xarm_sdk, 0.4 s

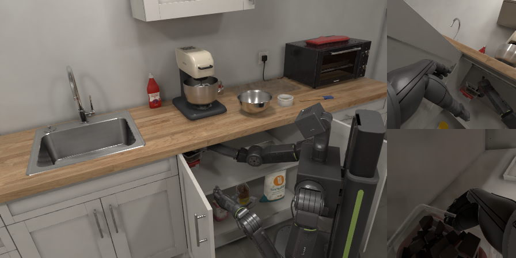R 773 -283 651, 82 -15 -56, -31 -93 -21, 0, tips 13 32 104, 18 42 104, 7 43 105, -10 43 102, -23 41 91. L 407 207 769, 29 -94 -17, -94 -24 -26, 81, tips 13 10 103, 18 -89 104, 3 -89 105, -11 -90 102, -24 -88 86. Camera 99 1156 1595, 38 -81 -45, -92 -39 -7
right.set_servo_cartesian([773.3, -283.3, 650.9, -159.7, -53.4, -35.2])
right.set_gripper_position(0)
right.move_thumb(13.1, 32.3, 103.7)
right.move_index(18.3, 42.2, 103.9)
right.move_middle(7.1, 43.3, 105.3)
right.move_ring(-10.2, 42.9, 102.2)
right.move_little(-23.2, 40.6, 91.3)
left.set_servo_cartesian([406.9, 206.7, 769.0, -123.6, -71.7, -130.8])
left.set_gripper_position(850)
left.move_thumb(12.6, 10.3, 103.3)
left.move_index(17.8, -89.0, 104.3)
left.move_middle(3.4, -89.5, 105.3)
left.move_ring(-10.6, -90.1, 102.1)
left.move_little(-23.6, -87.9, 85.7)

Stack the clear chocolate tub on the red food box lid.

right.set_servo_cartesian([772.6, -283.3, 640.1, -157.7, -51.4, -37.4])
right.set_gripper_position(1)
right.move_thumb(18.8, 63.7, 85.6)
right.move_index(16.4, 28.4, 96.9)
right.move_middle(3.8, 32.1, 99.1)
right.move_ring(-10.3, 40.1, 100.8)
right.move_little(-21.2, 39.6, 91.3)
left.set_servo_cartesian([406.7, 206.8, 769.1, -123.6, -71.6, -130.8])
